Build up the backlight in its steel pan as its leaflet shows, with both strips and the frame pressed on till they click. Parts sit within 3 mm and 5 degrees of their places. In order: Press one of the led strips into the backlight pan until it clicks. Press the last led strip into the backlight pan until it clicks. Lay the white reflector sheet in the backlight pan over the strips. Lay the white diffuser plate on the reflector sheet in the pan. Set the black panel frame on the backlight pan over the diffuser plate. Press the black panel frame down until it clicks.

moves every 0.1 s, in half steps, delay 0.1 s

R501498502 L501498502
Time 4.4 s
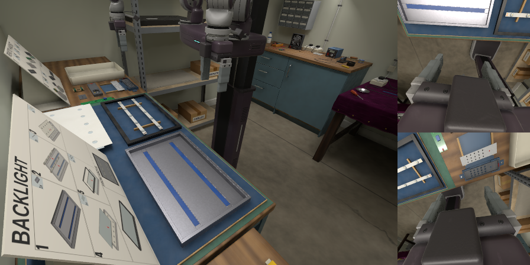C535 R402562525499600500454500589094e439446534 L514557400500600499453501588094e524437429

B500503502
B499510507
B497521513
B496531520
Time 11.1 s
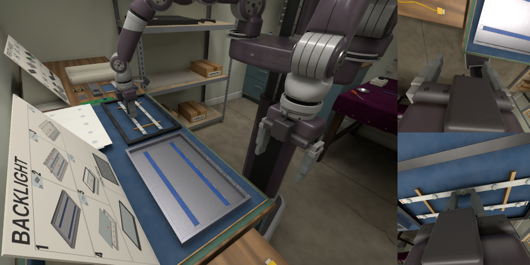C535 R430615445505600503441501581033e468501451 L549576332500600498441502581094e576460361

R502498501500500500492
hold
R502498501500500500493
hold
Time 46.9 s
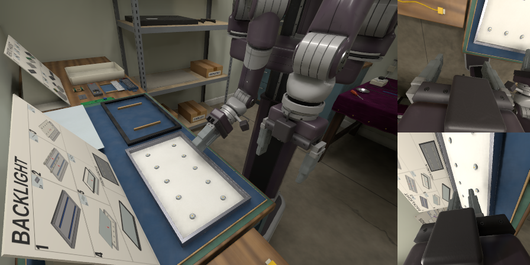C535 R504601375433556451546583533024e540500397 L550576332500600498441501581094e577461361

R397490556497502503500
R399488555497500503500e370500551 Le502500501
R401490556497500503500
R399494555
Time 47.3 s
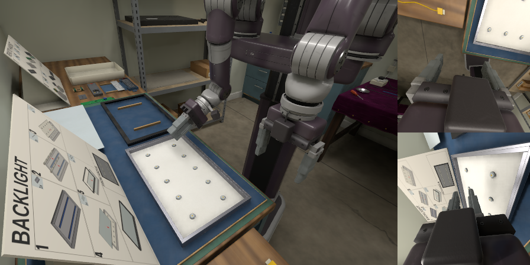C535 R483599386432554451544584531024e514500405 L549576332500600498441502581094e577461361

R399500555499500504500
R400502553499500504500
R400504553497500503500
R398504553
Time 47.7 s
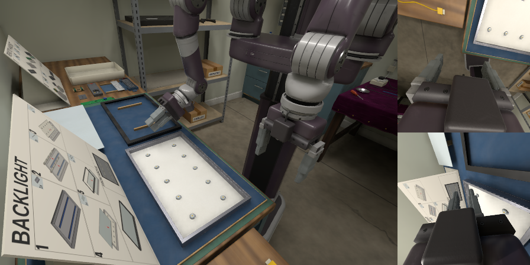C535 R458598399431552450542585531024e491500423 L549576332500600498441502581094e577461361

R399506555498502501500
R400506553499502504500
R400508553499500504500
R402510554
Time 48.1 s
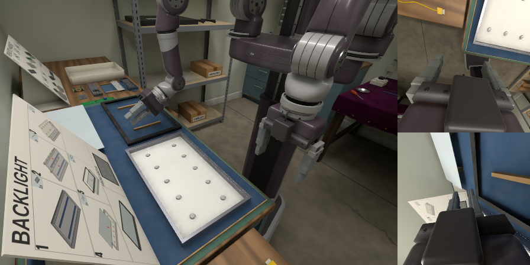C535 R436600410430549449540587529024e479503441 L549576332500600498441502581094e577461361

R402512554498500501500
R403512552
R403514550499502502500
R407512549499502504500
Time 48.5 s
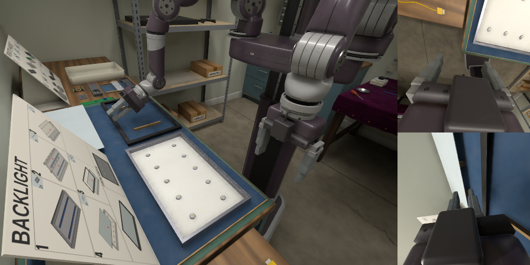C535 R415603421429547448538588528024e473509454 L549576332500600498441502581094e577461361

R422510541
R444506530
R471502515
hold
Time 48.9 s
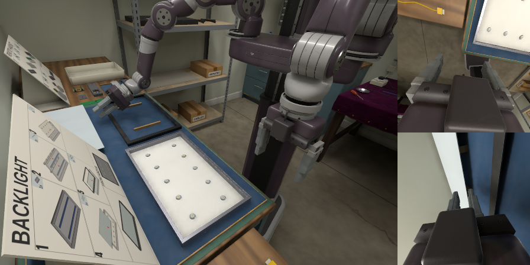C535 R398606430428546448537589527024e470517462 L549576332500600498441502581094e577461361

hold
hold
R502496499
hold
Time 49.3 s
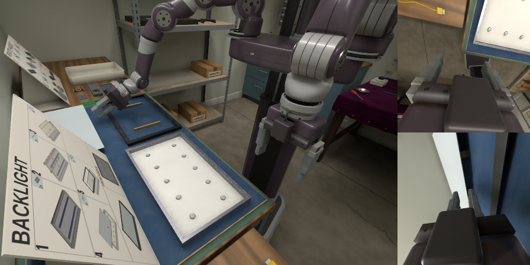C535 R397606430428546448537589527024e470518462 L549576332500600498441502581094e577461361

R502496499
R505496497
R505496497
hold
hold
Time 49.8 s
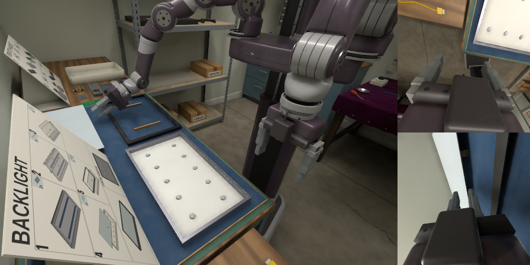C535 R397606430428546448537589527024e470517462 L549576332500600498441502581094e577461361

R488504490
R476512481499500502500
R472518475e501526490 Le496496493
R473518478e502540486
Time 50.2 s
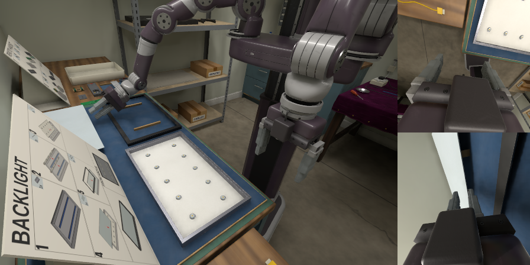C535 R394607428428546448537589527024e471521461 L549575332500600498441502581094e577461361

R475518478e511548489
R476512481
R487490488496500507500
R495468496490500514500
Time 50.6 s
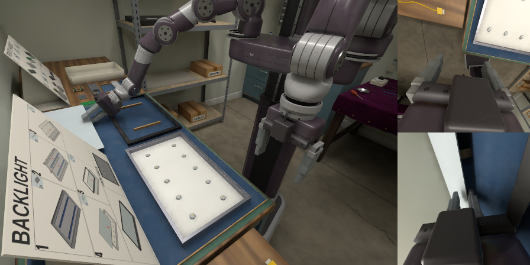C535 R388611423428546448537589527024e472530458 L549576332500600498441502581094e576460361

R500454500487500517500
R501454498484500518500
R501458498486500519500
R501468498489500516500
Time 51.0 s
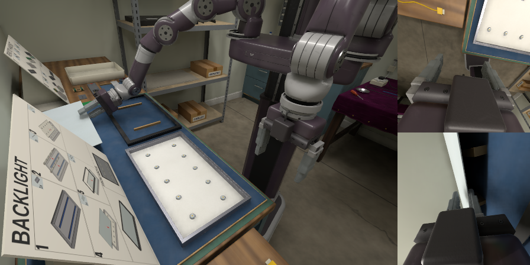C535 R387604423424533444527594519024e472529459 L549576332500600498441502581094e576460361

R500480500493500510500
R502492501
hold
R504496499500500500476
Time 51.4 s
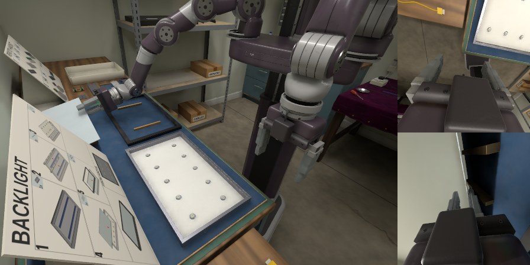C535 R387600422422524443520597514024e472530459 L549576332500600498441502581094e576460361

hold
hold
hold
R502494501
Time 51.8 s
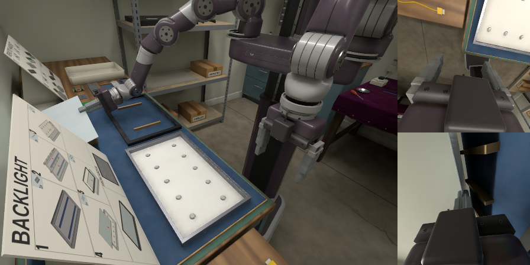C535 R387600422422524443520597514002e472529459 L549576332500600498441502581094e576460361

R502482501
R504470501
R502464499
R502468499
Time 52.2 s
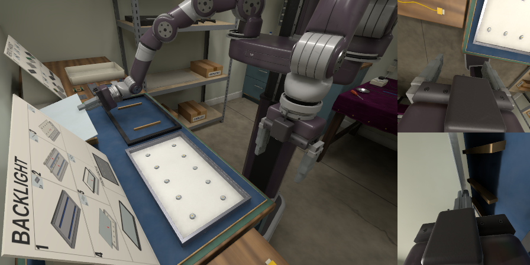C535 R387598423422525443520597515002e471526459 L549576332500600498441502581094e576460361

R502478499
hold
R504496501
hold
R507496504
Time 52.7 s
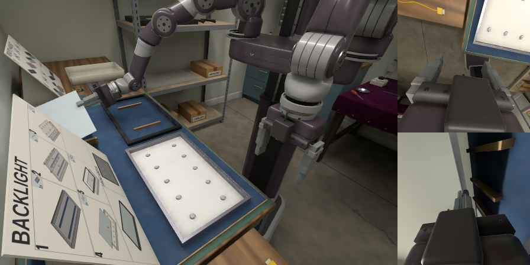C535 R387594422422525443520597515002e471522459 L549576332500600498441502581094e576460361

R524496517
R549496534498500501500
R571494551
R585496561
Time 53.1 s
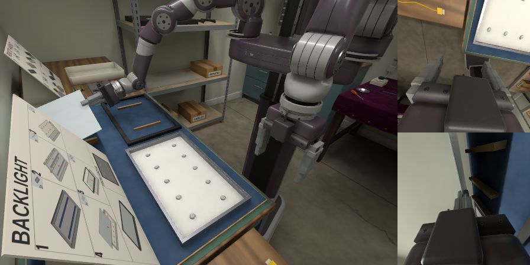C535 R390594425422525443520597515002e471519461 L549576332500600498441502581094e576460361

R591496567
R593496568
R594498566
R596498558
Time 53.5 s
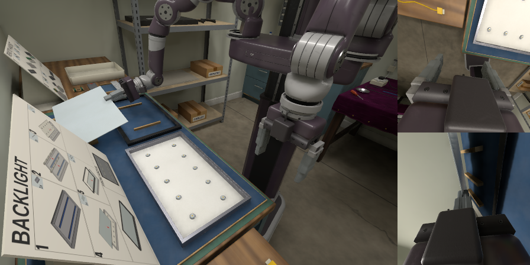C535 R410594440422525443520597515002e473513472 L549576332500600498441502581094e576460361

R603498539
R608498516
R607500480
R599500451
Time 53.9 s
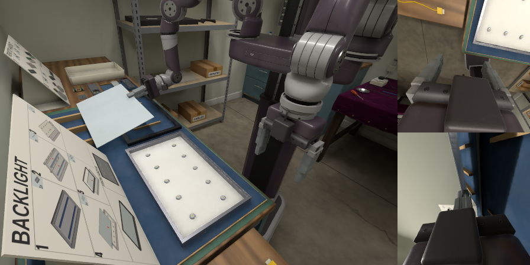C535 R431594448422525443520597515002e477511482 L549576332500600498441502581094e576460361

R590500430
R587502420
R585502418
R583502419
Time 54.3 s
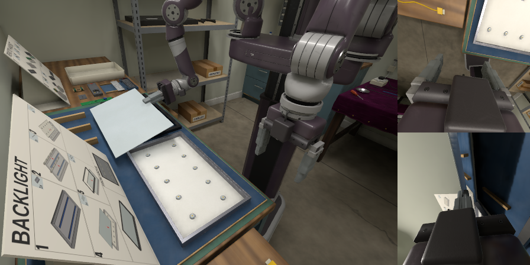C535 R449595435421525444520597515002e479514470 L549576332500600498441502581094e576460361

R583502419
R585502420498498499500
R585502420e600510343 Le499502502
R583502419e631502350
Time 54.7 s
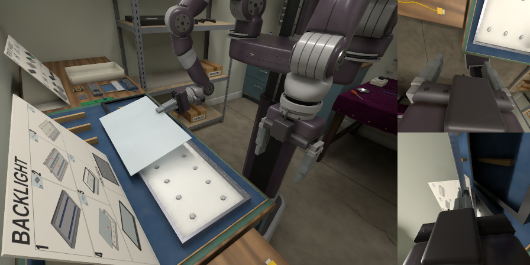C535 R466596419421525444520597514002e487519441 L549576332500600498441502581094e576460361

R581500417e650500363
R581500417
R581500417
R581500417498498501500
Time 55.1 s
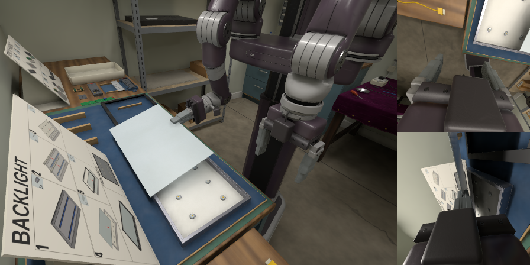C535 R483597401421525444520597514002e518519412 L549576332500600498441502581094e576460361

R581500419
R577500424
R563500437
R548502453
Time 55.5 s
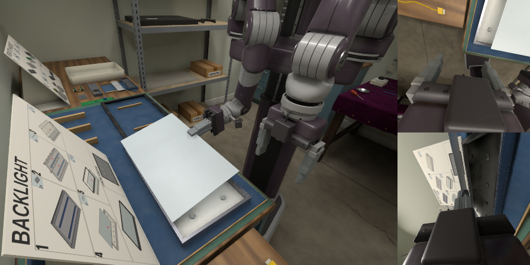C535 R500597385421524444520597513002e547517402 L549576332500600498441502581094e576460361

R526500474
hold
hold
hold
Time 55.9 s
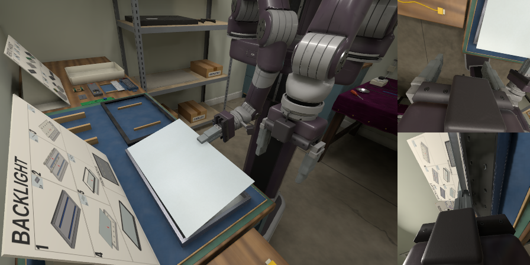C535 R506598378421524443520597514002e554516401 L549576332500600498441502581094e576460361

hold
hold
hold
R499498504
hold
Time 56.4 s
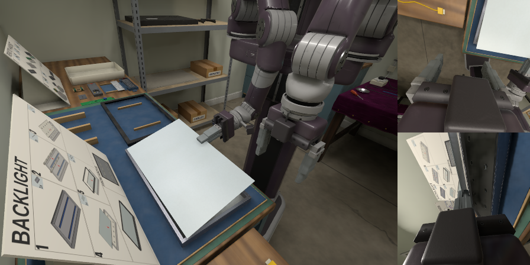C535 R506598378422524443520597514002e554516401 L549576332500600498441502581094e576460361

hold
hold
R499502504500502500500
R499506504500504500500
R498508501
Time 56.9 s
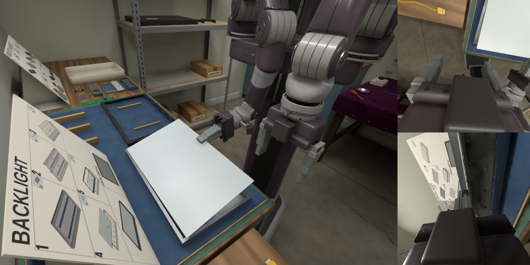C535 R506598378421525443521597514002e554516401 L549576332500600498441502581094e576460361

R498508499
R498506501
hold
R501498502500500500500
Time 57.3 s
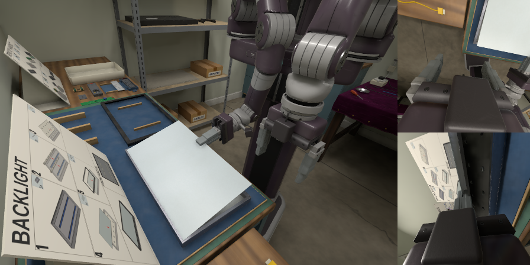C535 R505600378421525445521597514002e553518401 L549576332500600498441502581094e576460361

hold
R499498502500500500525
hold
hold
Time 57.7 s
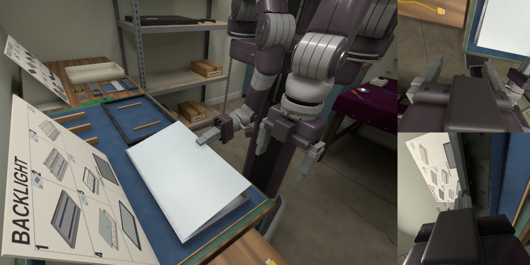C535 R506600378421525445521597514002e553518401 L549576332500600498441502581094e576460361

R501498502
hold
hold
R499498502501500498500
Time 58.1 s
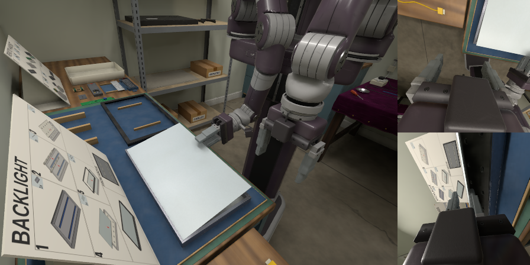C535 R505600378421525445521597514027e553518401 L549576332500600498441502581094e576460361

R499502502504500493500
R499506502510500488500
R499510502514498481500
R500512500517498476500
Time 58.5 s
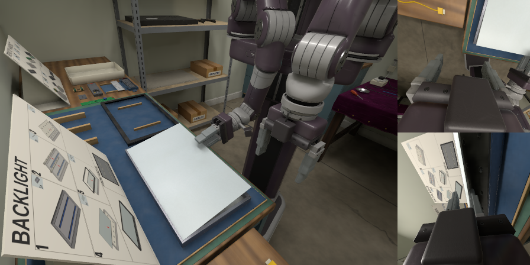C535 R505601378421529445524596516027e552515401 L549576332500600498441502581094e576460361

R501514502518498474500
R501514502518498472500
R501514502520500472500
R501512502520500472500
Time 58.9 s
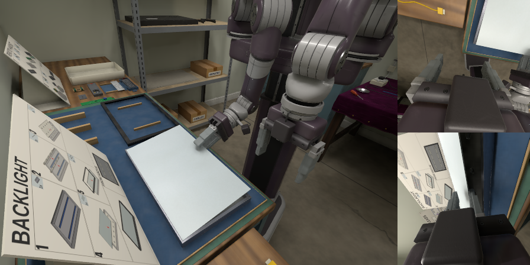C535 R506604378430551449542586529027e547506399 L549576332500600498441502581094e576460361

R503510503520500474500
R503510505517500476500
R501508502514500479500
R501506502511500484500
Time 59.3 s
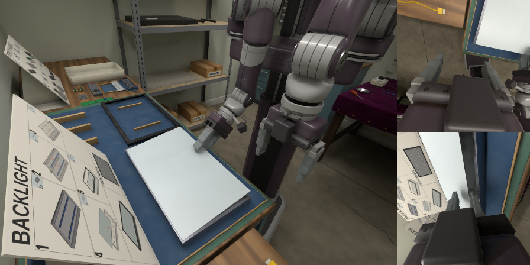C535 R506607378441569458556572540027e540498399 L549576332500600498441502581094e576460361

R507502506507500491500
R513500512
R518498516
R517498513
